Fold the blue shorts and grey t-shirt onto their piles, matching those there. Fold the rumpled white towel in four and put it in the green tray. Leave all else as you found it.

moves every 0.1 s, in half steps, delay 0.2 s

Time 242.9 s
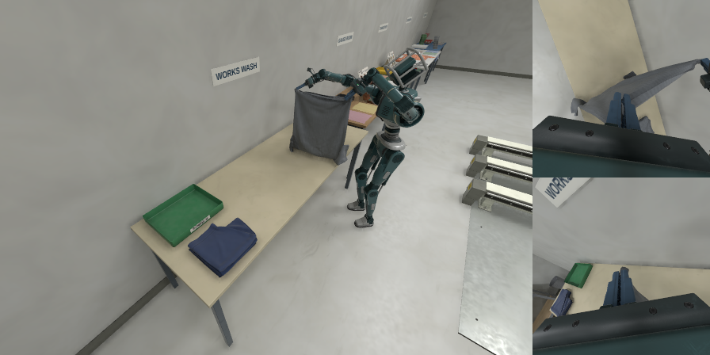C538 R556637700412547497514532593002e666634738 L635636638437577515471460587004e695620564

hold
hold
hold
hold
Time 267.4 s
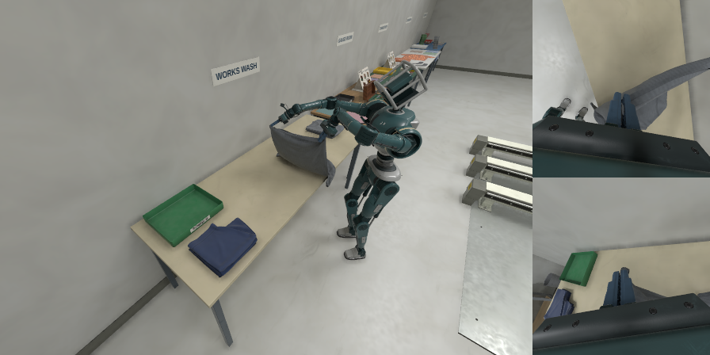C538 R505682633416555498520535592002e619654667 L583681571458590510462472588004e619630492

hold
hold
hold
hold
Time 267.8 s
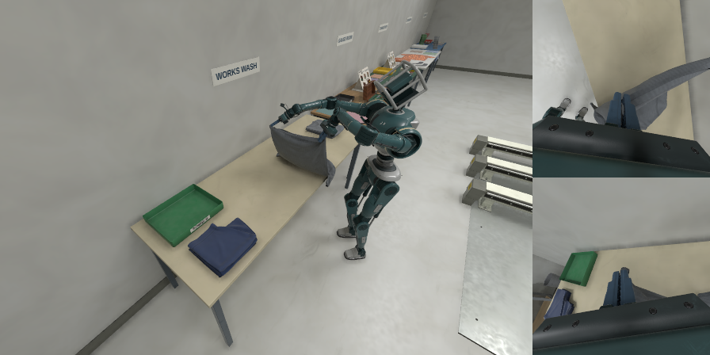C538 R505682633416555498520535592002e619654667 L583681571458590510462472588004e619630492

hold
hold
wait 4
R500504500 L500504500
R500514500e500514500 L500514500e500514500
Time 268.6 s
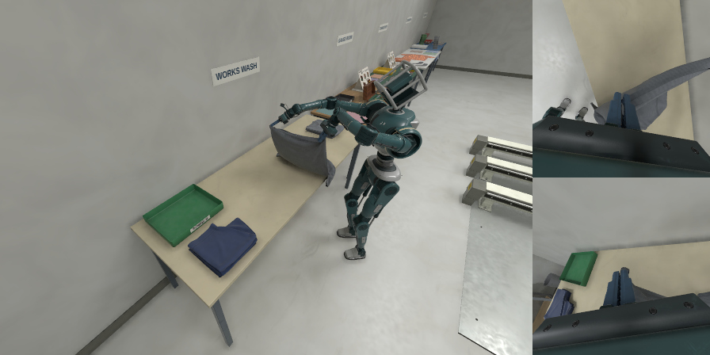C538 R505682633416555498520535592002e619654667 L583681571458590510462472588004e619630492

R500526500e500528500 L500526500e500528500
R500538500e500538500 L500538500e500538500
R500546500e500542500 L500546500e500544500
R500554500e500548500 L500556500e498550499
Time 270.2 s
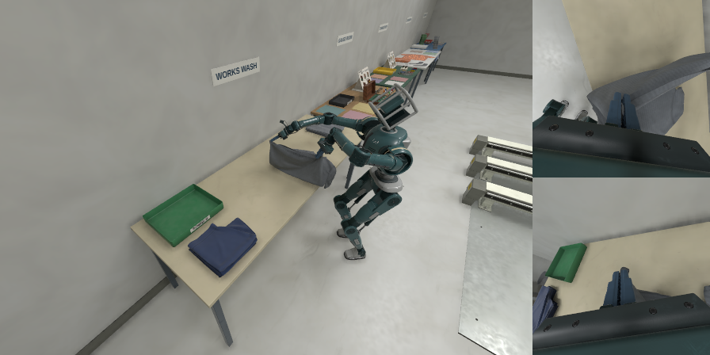C538 R505715633416555498520535592002e619686667 L583715571457590510462472588004e618662492

R500532500e500540500 L500532500e502540501
R500520500e500526500 L500520500e502526501
L500508500
R500500500
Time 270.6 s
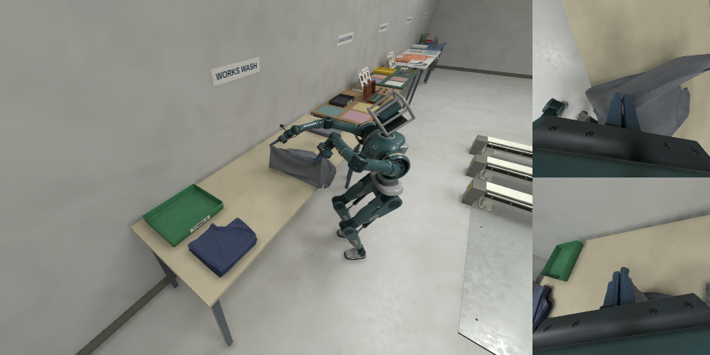C538 R505723633416555498520535592002e619696667 L583723571458590510462472588004e619672492

hold
hold
hold
hold
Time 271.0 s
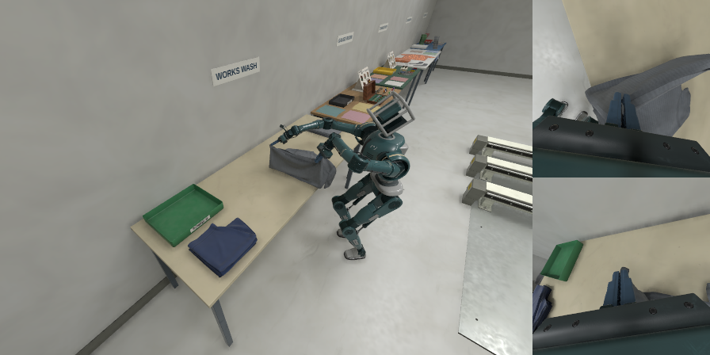C538 R505723633416555498520535592002e619696667 L583723571457590510462472588004e619672492

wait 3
B502502500
B506506500
B513513501
B519520501
B525527501
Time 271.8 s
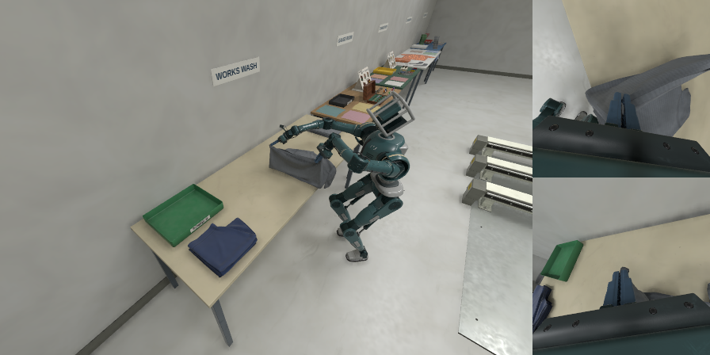C538 R504723632416555497520535592002e616696664 L582723569457590510462472588004e616672489

B529531501
B532534501
B534535501
B533534501
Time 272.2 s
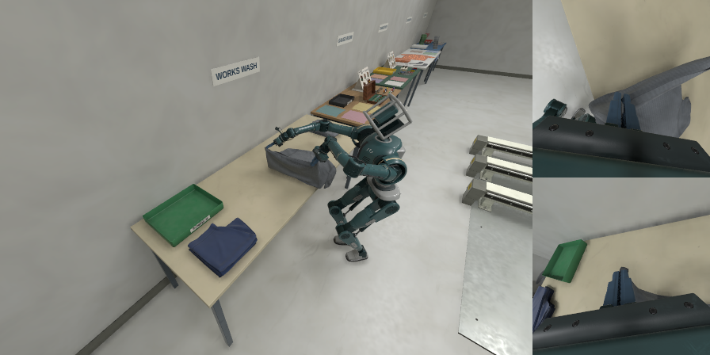C538 R494723621416555497520535592002e608696655 L572723559457590510462472588004e608672480

B531532502
B528530502
B524526501
B519520500
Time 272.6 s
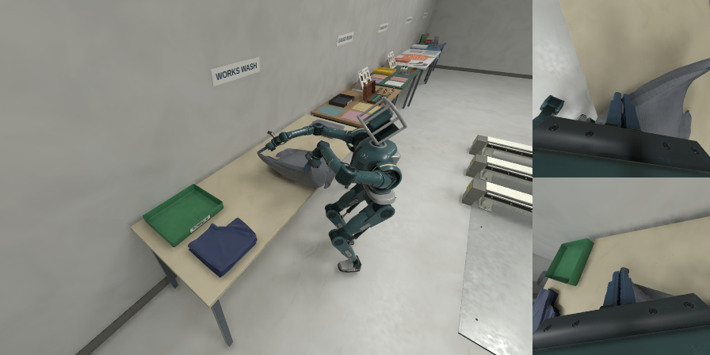C538 R480723606416555497519535592002e593696641 L558723544458590510462472588004e594672465

B513513500
B507506500
hold
hold
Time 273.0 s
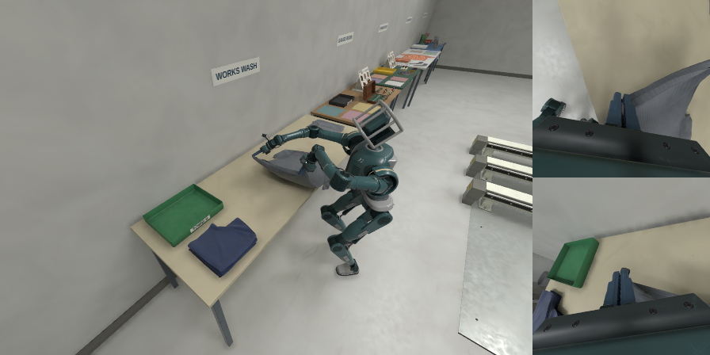C538 R471723596416555497519534592002e584696631 L549723535458590510462472588004e586672456

hold
hold
hold
hold
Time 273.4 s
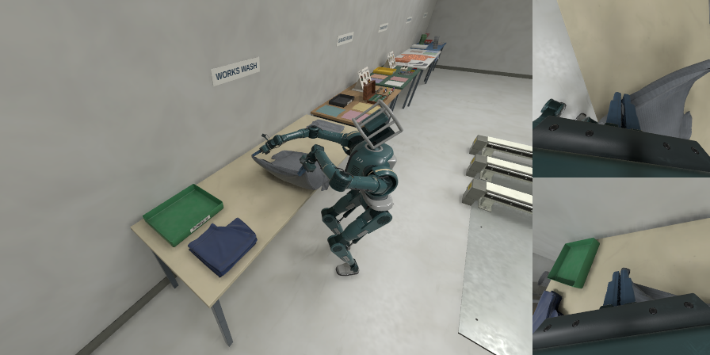C538 R471723596416555497519535592002e584696631 L549723535457590510462472588004e585672456

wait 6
R498522499499500497500 L501522498500500496500
R496544500498502495500 L500546496499500493500
R494558499498504495500 L498558495498498490500
R496556500498502495500 L498556495498498490500
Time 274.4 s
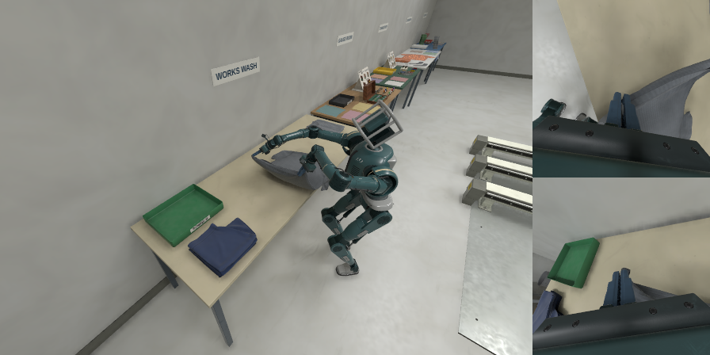C538 R471725596417555497519535592002e584696631 L549724535458590510461473588004e585673456

R496554500498502495500 L498554495497500492500
R495554497496502494500 L499554493497500492500
R496554496496504494500 L499554493498500490500
R496554496498504495500 L497556492498500490500
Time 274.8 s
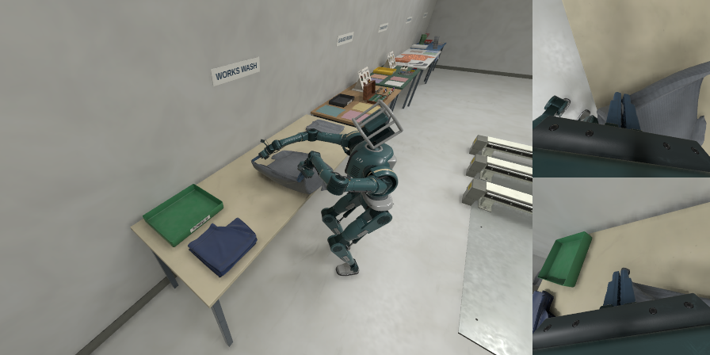C538 R469736596419559497523535591002e582701628 L549736534464593508459477588004e583679456

R494554495498502495500 L496554494500500491500
R494552495 L496552491500498491500
R495552493497502496500 L496554491498498490500
R495554493498502495500 L494554490497498492500
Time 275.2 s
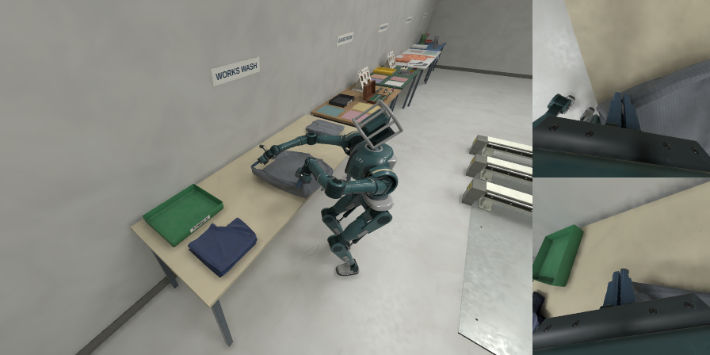C538 R468748595422562498526536590002e581706623 L548748532471595507457480588004e581685456

R494554490498502495500 L494554490497498492500
R492552489500502496500 L492552489498498490500
R492552489498502495500 L491552491498498490500e495520511
R492546489 L491548491497498492500e496518507
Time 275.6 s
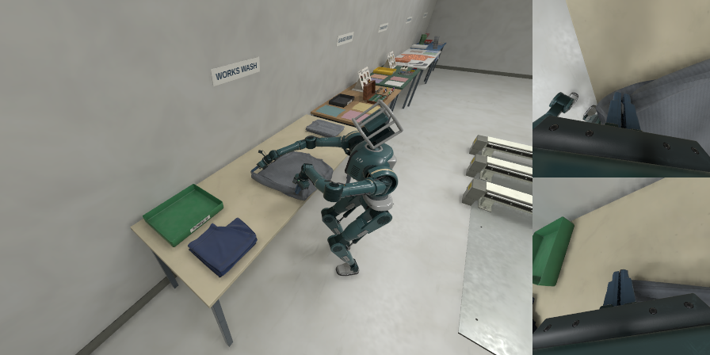C538 R467761593424565498529536589002e579713615 L547761530478597505454485588004e580693457

R496530494 L496532494498498495500
R497510496500500500500
hold
hold
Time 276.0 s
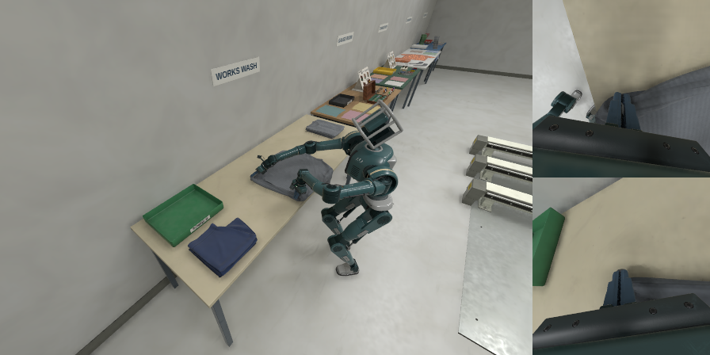C538 R465769591425567498530536588002e578716608 L545769528483598504453489587004e579696458

hold
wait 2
L501500503
hold
L500500500
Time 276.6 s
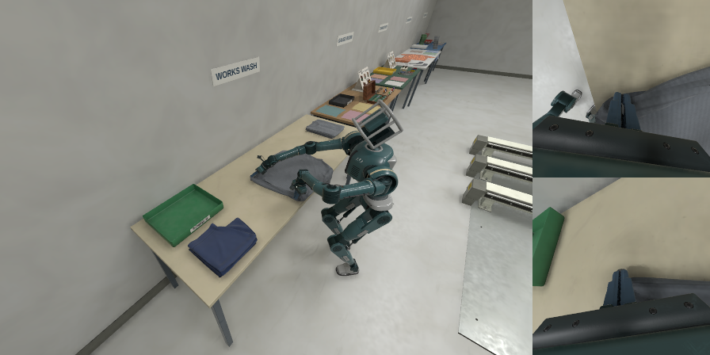C538 R465769591426567498530536588002e578716607 L545769528483598504452489587004e579696458

hold
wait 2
B502502500
B509508500
B518517499
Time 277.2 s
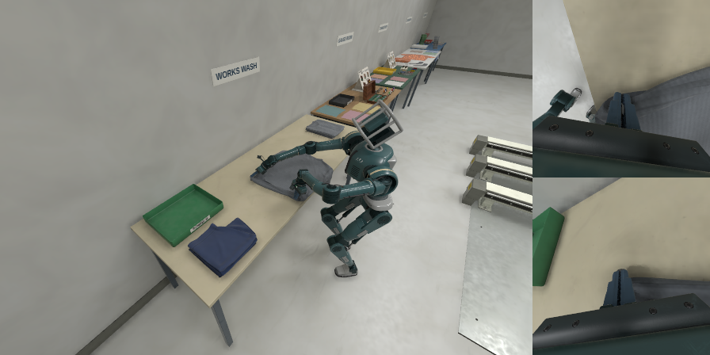C538 R465769591426567498530536588002e578716607 L545769528483598504452489587004e579696458

B525525499
B527528499
B525525499
B520519499
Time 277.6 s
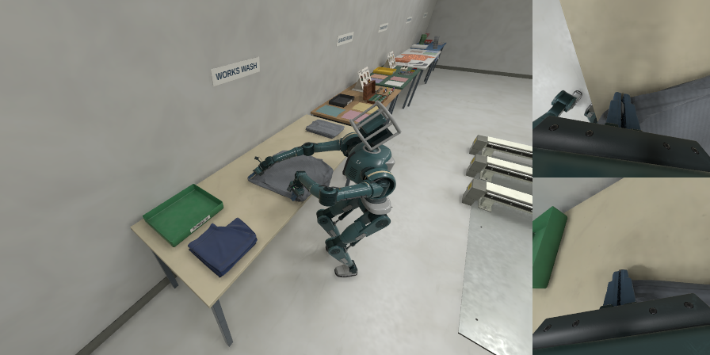C538 R457769584426567498530536588002e569716598 L537769521483598504453489587004e570696449

B511510499
hold
hold
hold
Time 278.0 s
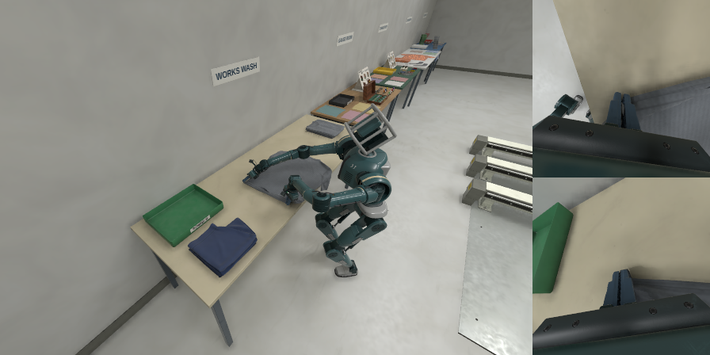C538 R450769577426567498531536588002e563716593 L530769514483599504453489587004e564696444

hold
L500500500
hold
hold
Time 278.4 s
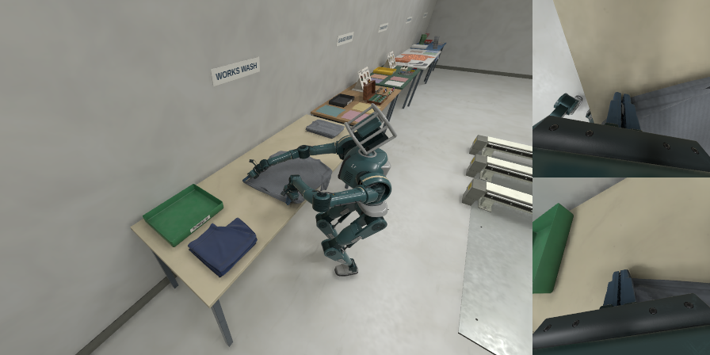C538 R451769578426567498530536588002e564716594 L531769515483598504453489587004e564696444

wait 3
B501503500
B505509500
B510516499
B511518499
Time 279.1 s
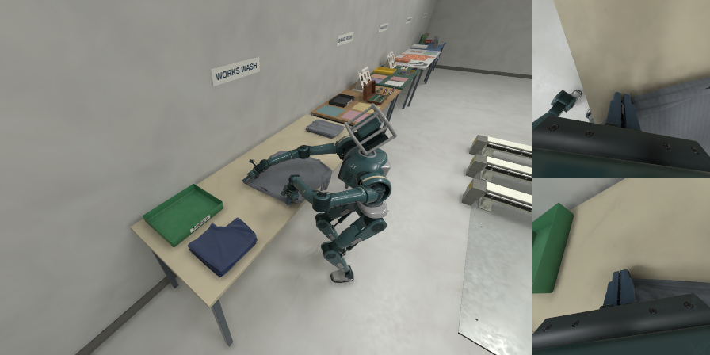C538 R450769577425567498530537588002e563716592 L530769513483598504453489587004e563696443

B508514500
hold
hold
hold
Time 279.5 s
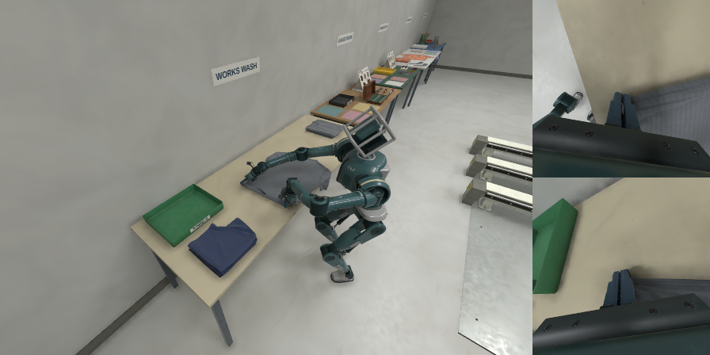C538 R447769571426567498531536588002e560716587 L526769507483598504453489587004e560696438

hold
hold
hold
hold
hold
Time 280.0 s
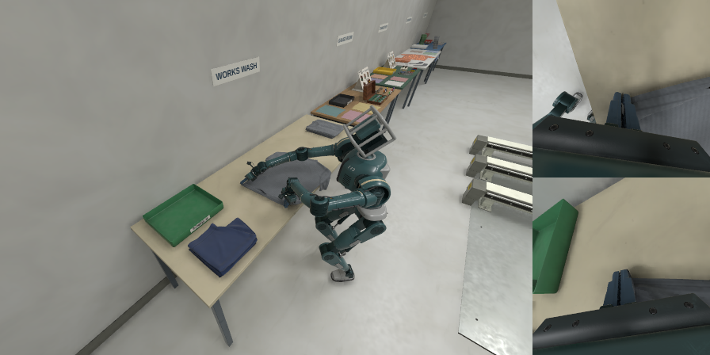C538 R447769571426567498531536588002e560716587 L527769508483598504453489587004e560696438

hold
R500504500 L500506500
R500514500e500514500 L500514500e500514500
R500522500e499522502 L500520500e500522500
R500516500e498518504 L500514500
hold
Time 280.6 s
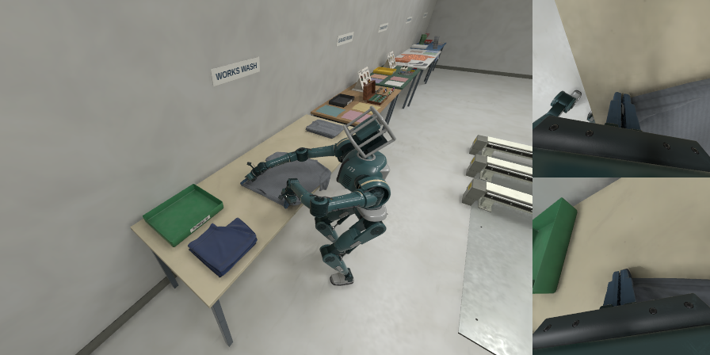C538 R447771571426567498531536588002e560717586 L527771508483598504453489587004e560697438

hold
hold
hold
hold
hold
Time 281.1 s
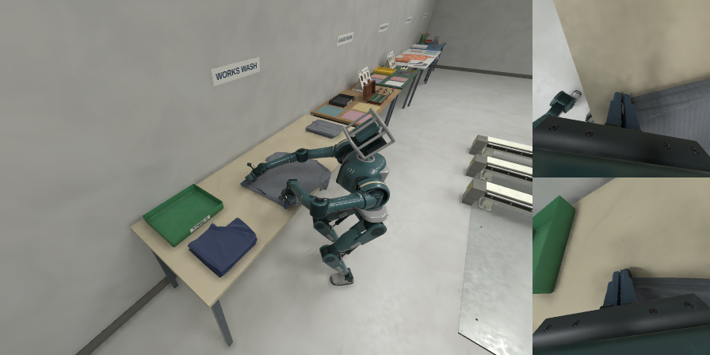C538 R447772571426567498531536588002e560720587 L527772508483598504453489587004e560699438

R500502500500500500524
hold
hold
hold
hold
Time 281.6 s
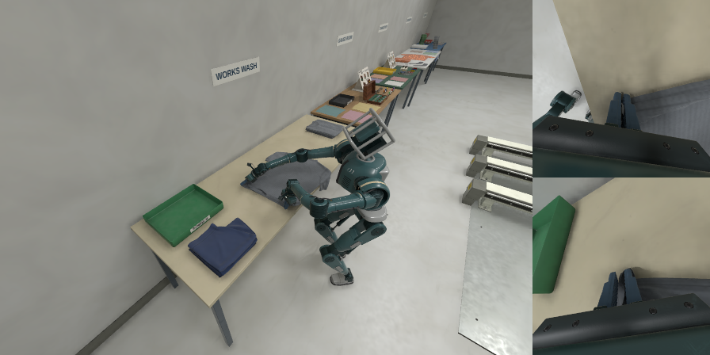C538 R447772571425567498530537588018e560720587 L527772508483598504453489587004e560699438

hold
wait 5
R504470497500500500503
R510436494501500498505
R513420491501500498500
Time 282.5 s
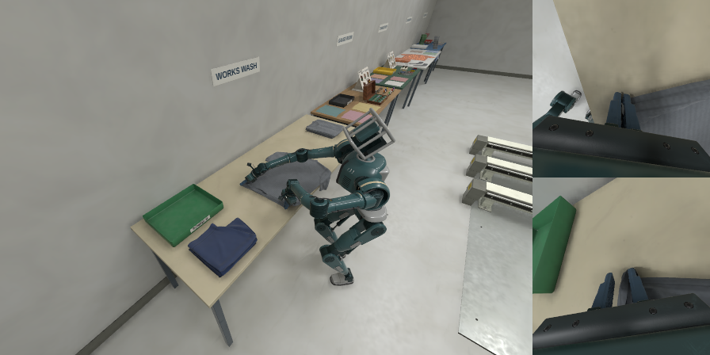C538 R447771571425567498530536588026e560720587 L527772508483598504453489587004e560699438

R518428491501500494500
R523436494503498490500
R528440494505498487500
R533444497505498485500
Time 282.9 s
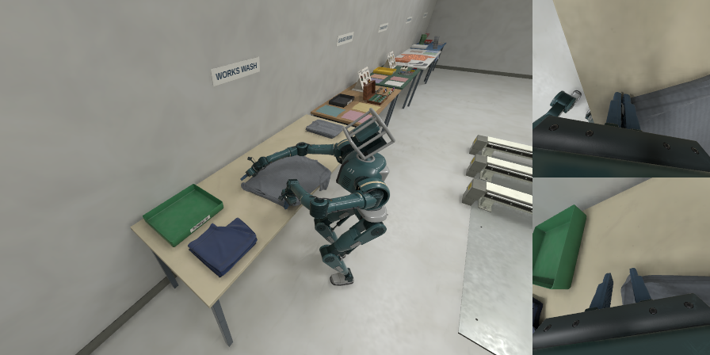C538 R451754569428569499531534589030e560709597 L527772508483598504453489587004e560699438

R538444499505496485503
R544444502507496486500
R549446505508498484500
R555448506506498483500
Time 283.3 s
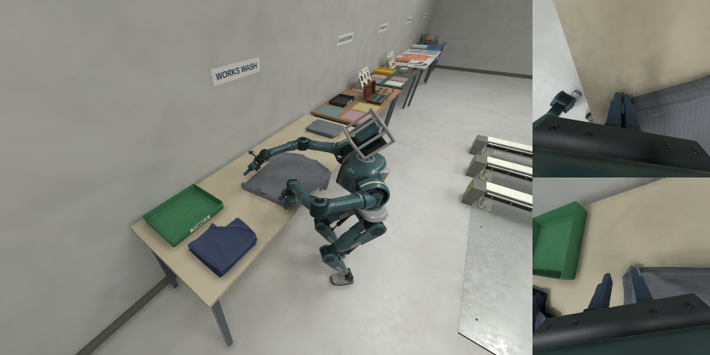C538 R458744569435576500532528590033e561703600 L527772508483598504453489587004e560699438

R558450509505498485500
R563452512505498485500
R567452514506498483503
R572454517506498483500
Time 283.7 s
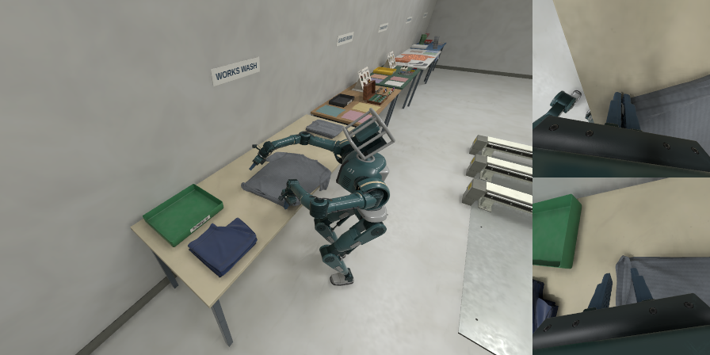C538 R470733570443582503533520592033e564695607 L527772508483598504453489587004e560699438

R577458517506498483500
R583462522505498485500
R588464522505496485500
R593468525505496482500
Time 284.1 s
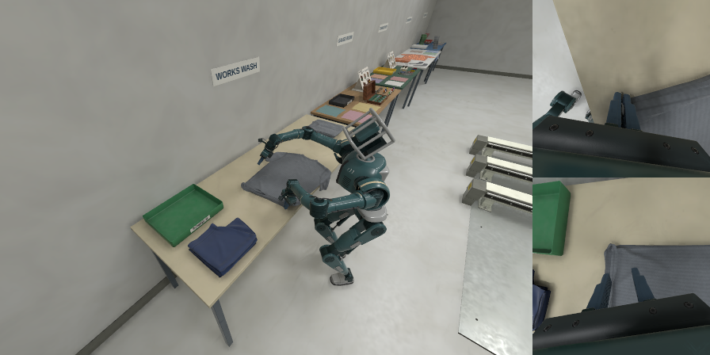C538 R486723574453588506533511594036e569689614 L527772508483598504453489587004e560699438

R596470526505498482504
R600474528506498483500
R598478527505498485500
R564486519504500488500
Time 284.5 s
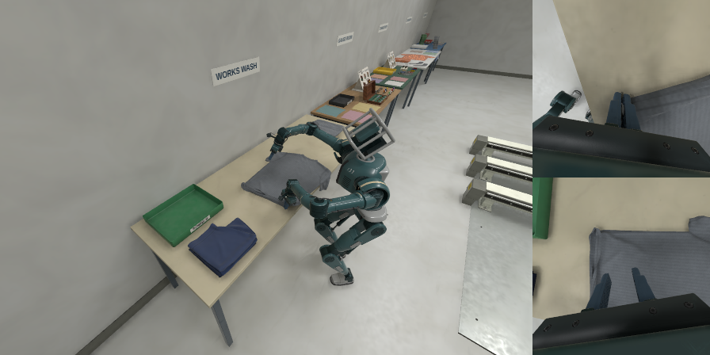C538 R505716579462592509532504595040e577685624 L527772508483598504453489587004e560699438

hold
R501502498501500498500
R499502497
hold
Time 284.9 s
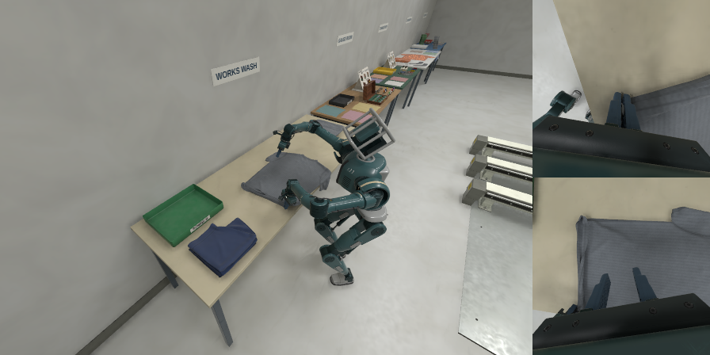C538 R516714582468594511532500595040e583684629 L527772508483598504453489587004e560699438

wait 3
L499500497 B500500499
L500500496500498500500 B499500497
L499500493 B499500496
L500500491500498500500 B499501494
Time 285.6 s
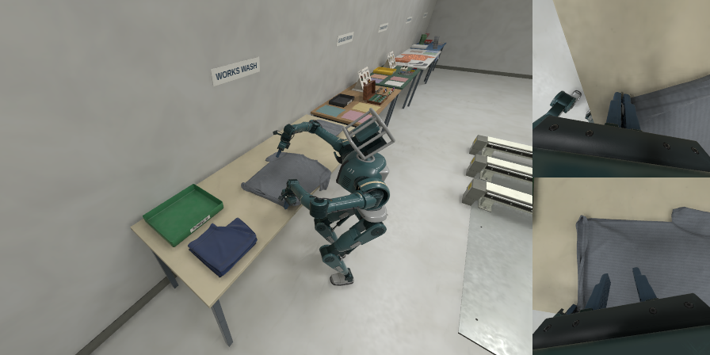C538 R516714582468594511532500595040e583684629 L527772508483598504453489588004e560699438

L499500488500498500500 B499501493
L497500487500496500500 B499501492
L498500486500496500500 B499501491
L499500484500496500500 B499501489
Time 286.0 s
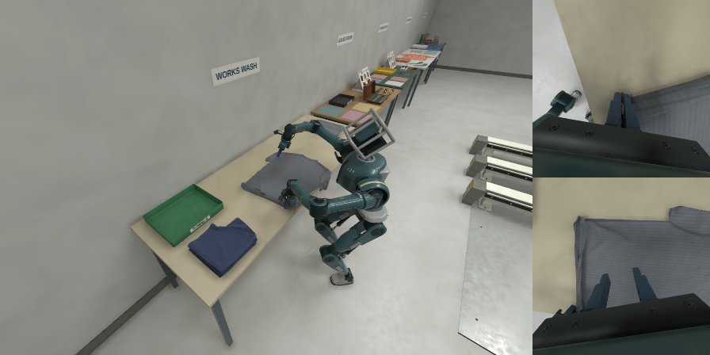C538 R518714584468594512533500594040e585684630 L527772508483598504453489588004e560699437

L498500481500494500500 B498501487
L497500480500494500500 B498502486
L497500479500494500500 B497502485
L497500476500494500500 B497502484
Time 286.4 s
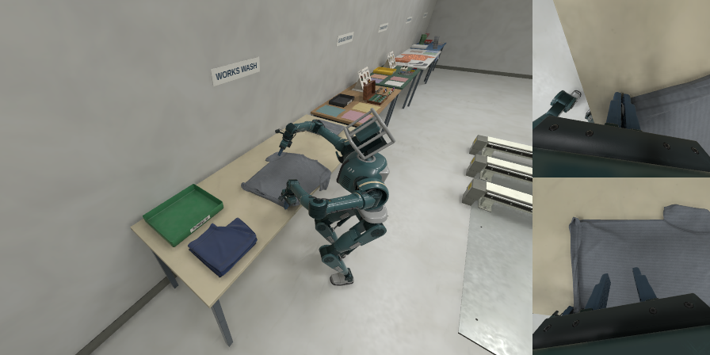C538 R521714588469594513537500593040e591684632 L527772508483598504453488587004e558699437

L499500475500494500500 B497502483
L497500474498492499500 B498502482
L497500471498492499500 B498502481
L497500471500492500500 B497502480
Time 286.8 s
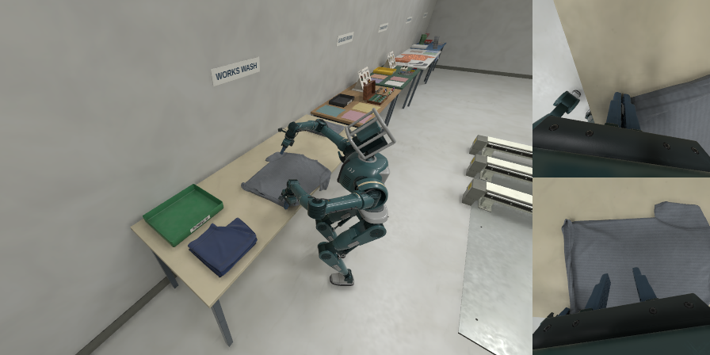C538 R525714593469594514540500591040e596684633 L527772508483598504453488587004e557699436

L497500470500492500500 B497502479
L498500468500490500500 B497503478
L497500467500490500500 B497503478
L498500465500492500500 B496503477
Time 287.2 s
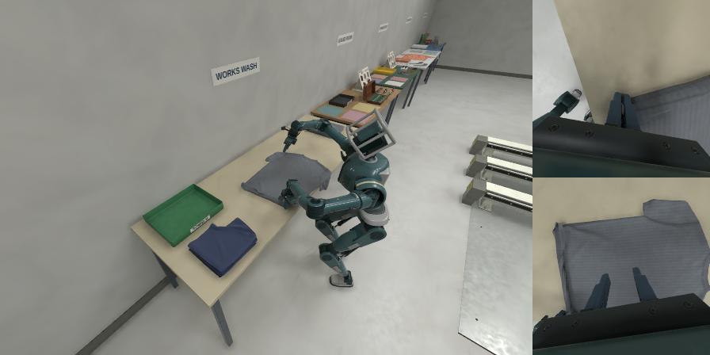C538 R531714599470594516546500589040e604684635 L527772508483599504453489587004e555699436

L498500465500490500500 B496502476
L496500464500490500500 B496503476
L496500464500490500500 B497503475
L497500462500490500500 B497503475
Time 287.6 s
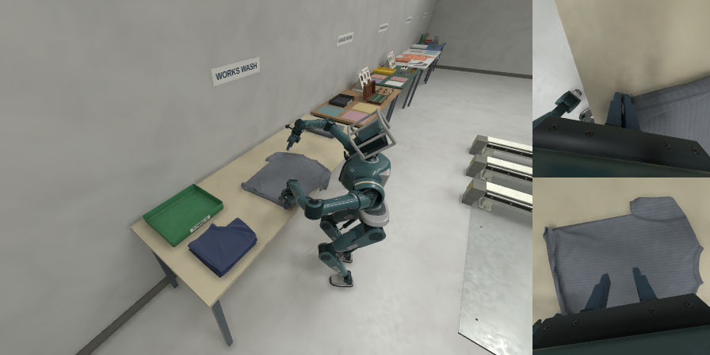C538 R539714606471594518552500585040e616684637 L527772508483599504452488587004e552699435

L497500462498490499500 B496503475
L497500462498490499500e510490476 B496503475
L497500462500490500500e511490474 B496503475
L497500462500490500500e513498466 B496503475
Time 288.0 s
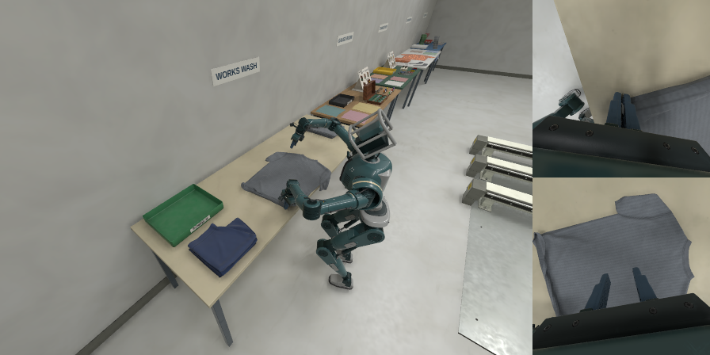C538 R546714612473594520558500582040e623684637 L527772507483599504453489587004e551699435

L498500463500490500500 B496503475
L498500463500490500500 B497503474
L496500464500490500500 B497503475
L496500464500490500500 B496502475
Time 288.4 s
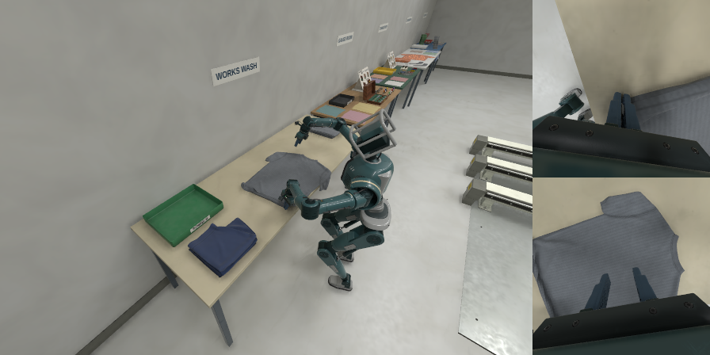C538 R557714618474594522564500576040e637684637 L527772507483599504453489587004e548698434

L498500465500490500500 B496502476
L498500465499490502500 B496503476
L496500464497490501500 B497503477
L498500465498490499500 B497503477
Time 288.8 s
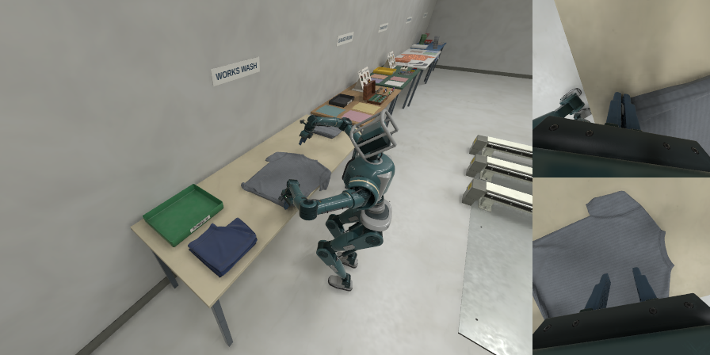C538 R566714624476594524570500572040e647684637 L527772508483598504453488587004e546698434

L497500470500492500500 B497502478
L497500470500492500500 B497502479
L497500470500492500500 B497502480
L498500472500492500500 B497503481
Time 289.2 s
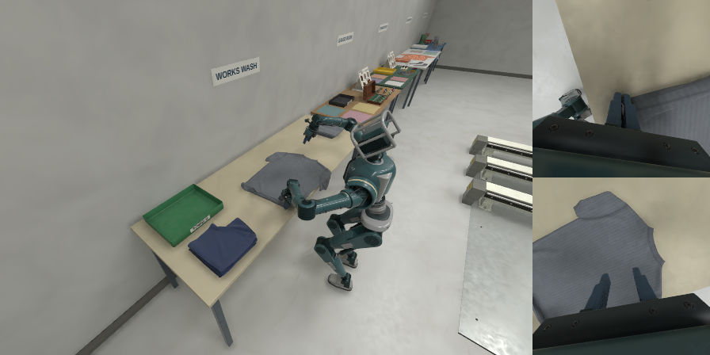C538 R575714628478594525575500567040e656684635 L527772507483598504453489587004e544698434

L497500474500492500500 B497502481
L497500474500494500500 B497502482
L497500476500494500500 B498502484
L497500479500494500500 B498502485
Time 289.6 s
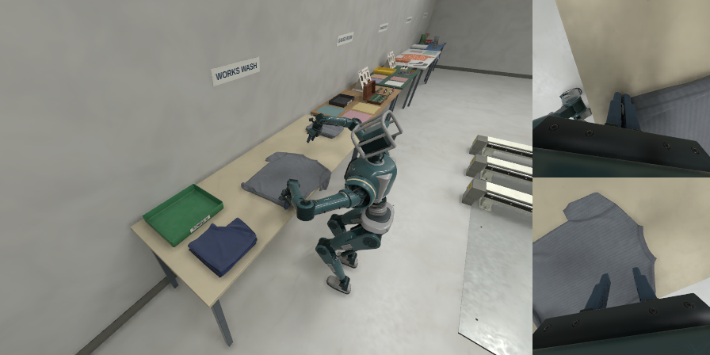C538 R581714630479594527578500563040e662684634 L527772507483598504453488587004e543699434

L497502479500494500500 B498501486
L498500481498494499500 B498501487
L499500484 B498501489
L498500486500496500500 B498502490
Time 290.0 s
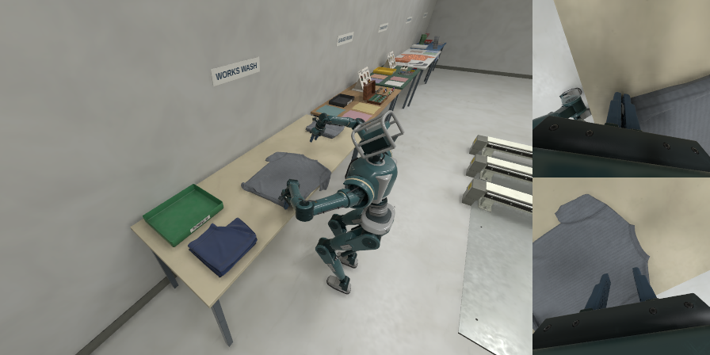C538 R587714632480594528581500559040e669684633 L527772508483598504453488587004e542699433

L498500486 B499501491
L499500488500496500500 B499501493
L499500493 B499501494
L501500494500498500500 B499501496
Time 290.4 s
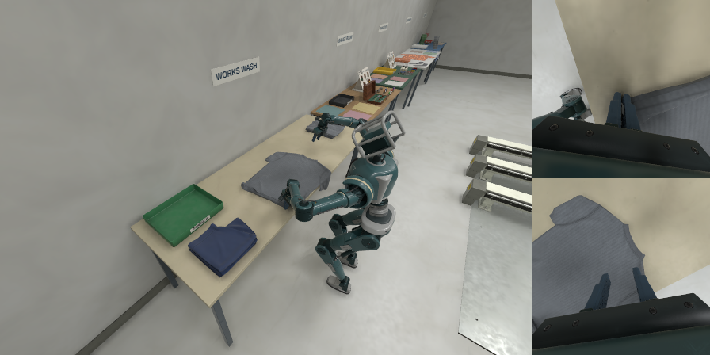C538 R592714634481594528582500557040e673684631 L527772507483598504453489587004e541700433

L500500496 B500500497
hold
hold
hold
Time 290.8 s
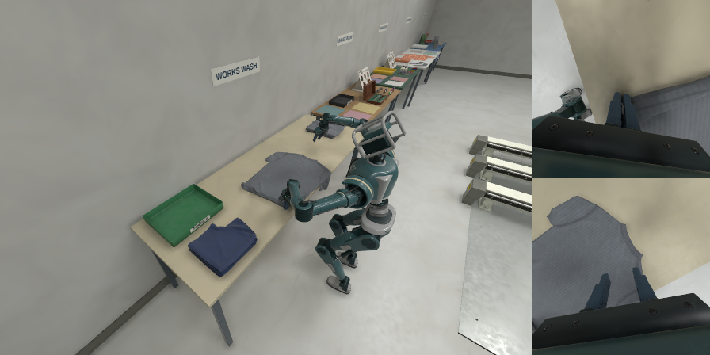C538 R594714634481594528583500556040e675684631 L527772507483598504453489587004e541700433

hold
hold
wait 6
R515508497491510500500
R530514493479522501503
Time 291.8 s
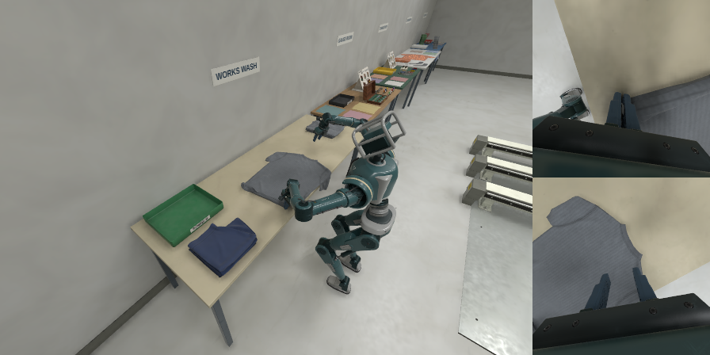C538 R593714634481594528583500556040e675684631 L527772508483598504453489587004e541700433

R539520493475526501500
R539522493475526501500
R540526491475526501500
R539526489475526501503
